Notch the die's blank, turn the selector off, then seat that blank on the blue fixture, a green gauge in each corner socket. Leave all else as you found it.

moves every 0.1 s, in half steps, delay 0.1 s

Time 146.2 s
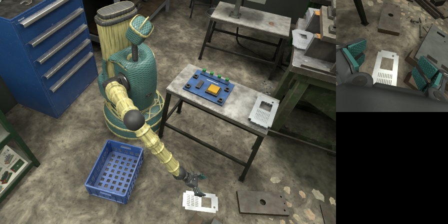C549 R583884413578562490486502401112e472753446

R477566493498498499500e512544489
R480554496498498499500e508538491
R481544497499496502500e507530492
R483538498e507524495
R489526498500498500500
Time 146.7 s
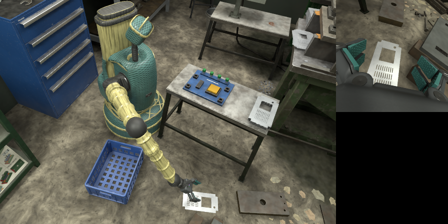C549 R577899412578562492489501401112e474762444

R493516499
hold
hold
hold
hold
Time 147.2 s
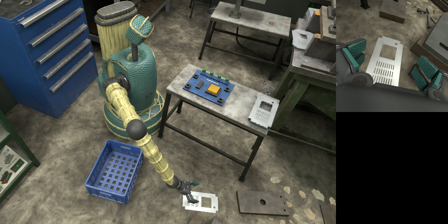C549 R576903411578562493490501400112e474765443

hold
hold
hold
hold
R482530503498500490500
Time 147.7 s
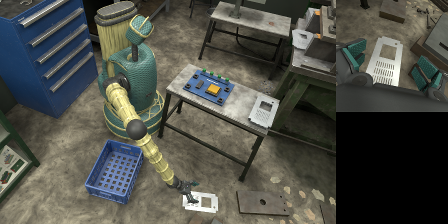C549 R576903411578562493490501400112e474765443

R465560504497500482500
R456578504497500479500
R459572507497500476500e480582477
R458572506499500477500e474588478
R458572506497500479500e472588481
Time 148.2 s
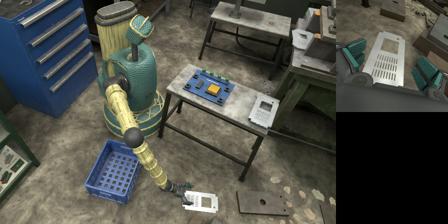C549 R568917412587549491490500400112e470780438

R466556502498500485500
R479540503499500489500
R489526501
R493522502500500497500
R500514500
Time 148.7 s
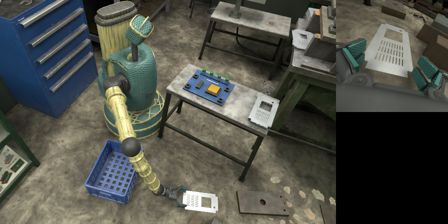C549 R560931413592538491490500400112e465797435

R499514502
R500506500
hold
hold
hold
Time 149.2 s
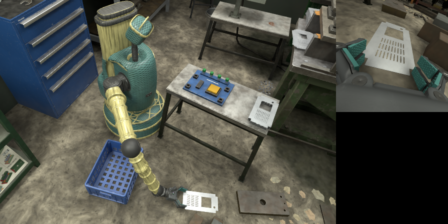C549 R560933413592537491490500400112e465800435

hold
hold
hold
hold
hold
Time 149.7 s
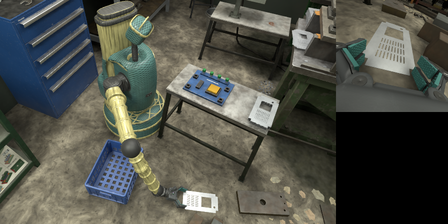C549 R560933413592537491490500400112e465800435

hold
hold
hold
hold
hold
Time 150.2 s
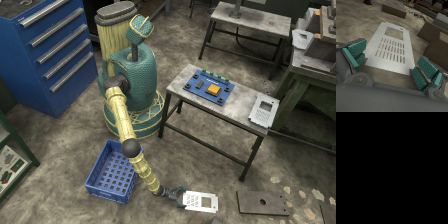C549 R560933413592537491490500400112e465800435

hold
hold
hold
hold
hold
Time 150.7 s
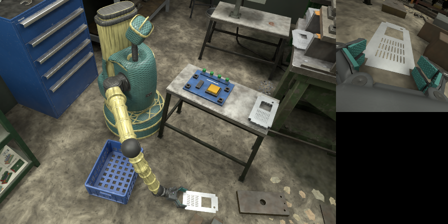C549 R560933413592537491490500400112e465800435

hold
hold
hold
hold
hold
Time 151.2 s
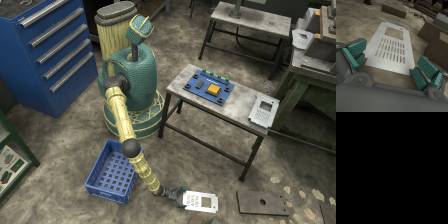C549 R560933413592537491490500400112e465800435

hold
hold
hold
R500502500500500500490
R500502500500500500490
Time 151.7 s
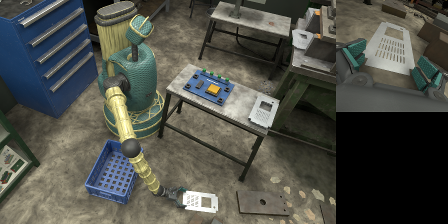C549 R560933413592537491490500400112e465800435

R500500500500500500490
R503504500500500500495
hold
hold
hold
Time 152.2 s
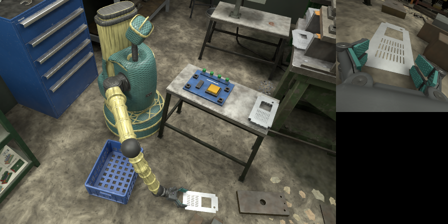C549 R560933413593537491490500400104e465800435

hold
hold
hold
hold
hold
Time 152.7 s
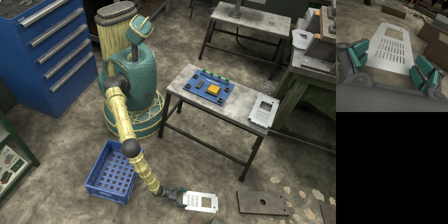C549 R560933413593537491490500400104e465800435

R500500500
R500494500
R500488500
R503480500
R503476500
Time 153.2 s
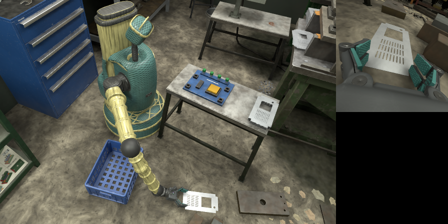C549 R560932413593537491490500400100e464799435

R500484500
R500494500
hold
R500498500
hold
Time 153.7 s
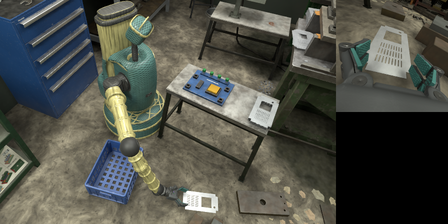C549 R560929413592537491490500400100e463796435

hold
R500500500
hold
hold
hold
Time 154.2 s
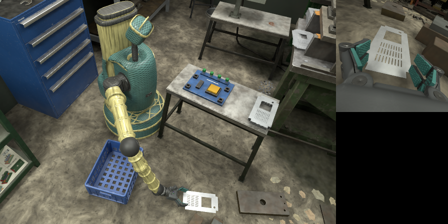C549 R560929413593537491490500400100e463796435

hold
hold
hold
hold
hold
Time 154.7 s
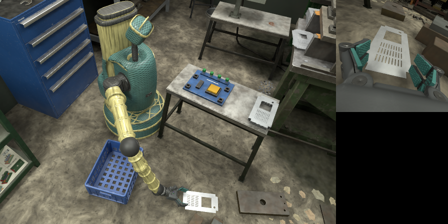C549 R560929413593537491490500400100e463796435

hold
hold
hold
hold
hold
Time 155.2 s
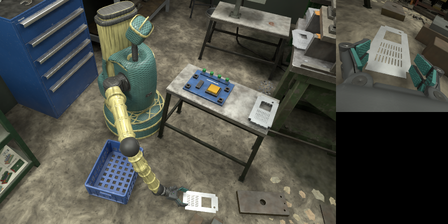C549 R560929413593537491490500400100e463796435

hold
hold
hold
hold
hold
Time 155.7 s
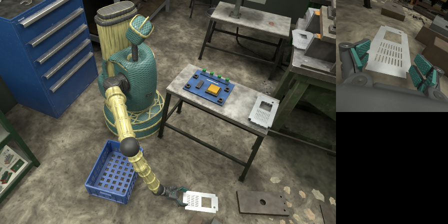C549 R560929413593537491490500400100e463796435

hold
hold
hold
hold
hold
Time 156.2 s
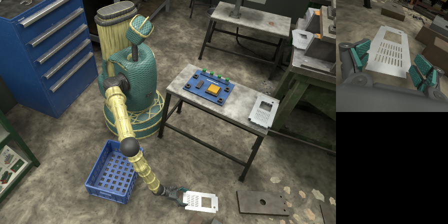C549 R560929413593537491490500400100e463796435

hold
hold
hold
hold
hold
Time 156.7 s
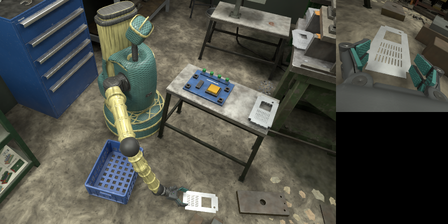C549 R560929413593537491490500400100e463796435

hold
hold
hold
hold
hold
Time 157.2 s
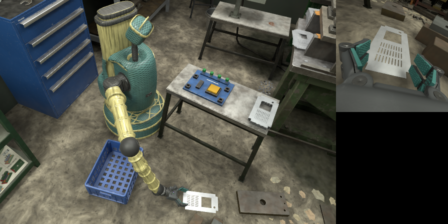C549 R560929413593537491490500400100e463796435

hold
hold
hold
hold
hold
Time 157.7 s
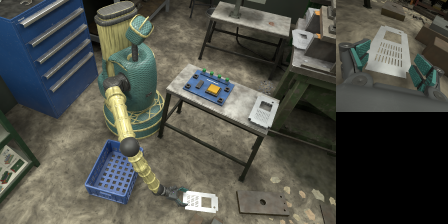C549 R560929413593537491490500400100e463796435

hold
hold
hold
R500504500500500500512
R500510500
